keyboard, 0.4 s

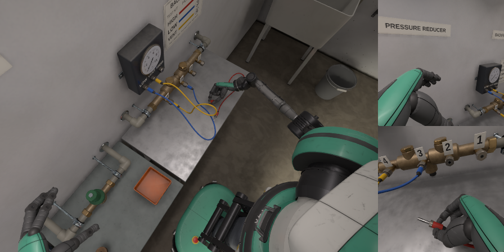R 185 936 560, -48 67 -56, -70 10 71, 2, tips 16 35 124, 16 59 126, 7 45 63, -10 42 56, -22 42 51. L -212 502 15, 22 65 73, 71 40 -58, 96, tips 15 12 123, 21 -106 124, 4 -106 125, -13 -107 122, -28 -104 102. Base. Camera 990, 6 91 40, 100 -7 0

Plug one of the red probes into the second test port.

R> r21 w15 k5 e14 l4 x2
